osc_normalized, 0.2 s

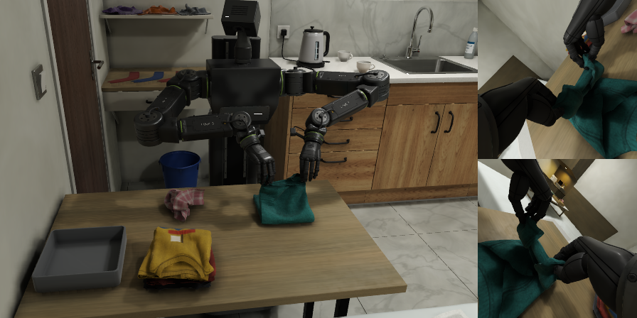R 491 7 866, 21 10 -97, 87 43 23, 0, tips 10 42 100, 19 49 106, 3 49 106, -11 42 102, -24 42 91. L 491 126 868, 20 -11 -97, -87 44 -23, 0, tips 14 -37 102, 13 -51 105, 3 -49 105, -11 -43 102, -23 -46 92. Base. Camera 1646 -306 1489, -89 17 -42, 17 98 2

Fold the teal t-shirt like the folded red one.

[-0.074, -0.003, -0.091, 0.020, -0.046, 0.017, 1.00, 0.000, 0.000, 0.000, 0.000, 0.000, 0.000, 0.000, 0.000, 0.000, 0.000, 0.000, 0.000, 0.000, 0.000, 0.000, -0.072, -0.008, -0.085, -0.024, -0.046, -0.020, 1.00, 0.000, 0.000, 0.000, 0.000, 0.000, 0.000, 0.000, 0.000, 0.000, 0.000, 0.000, 0.000, 0.000, 0.000, 0.000, 0.000, 0.000, 0.000]
